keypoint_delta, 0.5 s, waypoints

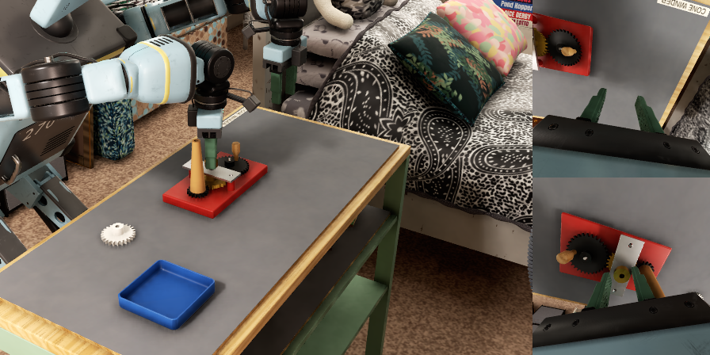R -99 703 1279, -1 100 0, 1 0 -100, 36. L 51 632 1451, -1 100 0, 51 0 86, 51. Base. Camera 1592, 1 50 86, 100 -2 0

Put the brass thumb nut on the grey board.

R499501500552499469451499531 L500500500 B500500500
